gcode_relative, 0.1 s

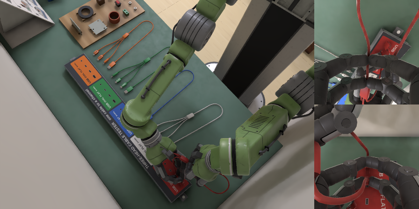R 621 30 67, 16 82 -55, 98 -19 0, 0, tips 18 -5 141, 18 4 141, -18 8 145, -18 -8 146. L 576 48 131, 4 -17 -99, 97 23 0, 0, tips 19 8 131, 18 -4 131, -18 -6 132, -18 7 132. Base. Camera 782 -5 980, -32 -17 -93, -61 79 6

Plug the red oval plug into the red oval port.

T1 G91 G1 X-0.3 Y-1.2 Z1.3
T1 M100 (thumb) 0.0 -4.9 5.5
T1 M100 (index) 0.0 5.0 8.7
T1 M100 (middle) 0.0 4.5 9.6
T1 M100 (ring) 0.0 -4.7 9.6
T2 G91 G1 X4.1 Y3.9 Z1.0 A0.0 B0.0 C-2.5 S0.0
T2 M100 (thumb) 0.0 1.7 1.3
T2 M100 (index) 0.0 -1.8 1.8
T2 M100 (middle) 0.0 -1.0 1.0
T2 M100 (ring) 0.0 1.0 1.0
